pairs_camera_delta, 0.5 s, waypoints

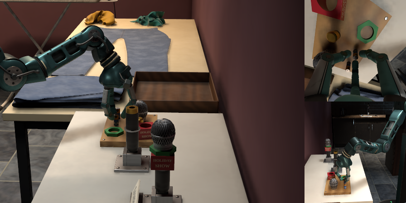R -109 36 1547, -1 94 33, -100 -4 8, 25, tips 0 -21 153, 18 10 152, -18 10 152. Base. Camera 605, 1 -94 -33

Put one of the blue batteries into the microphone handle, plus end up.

position x=+0 y=+0 z=+0 rotation rx=+0.2 ry=+0.0 rz=-0.1 grip=-11 thumb thumb_x=+0 thumb_y=+6 thumb_z=-1 index index_x=-4 index_y=-2 index_z=+0 middle middle_x=+4 middle_y=-2 middle_z=+0 | base forward=+0 left=+0 turn_left=+0.0
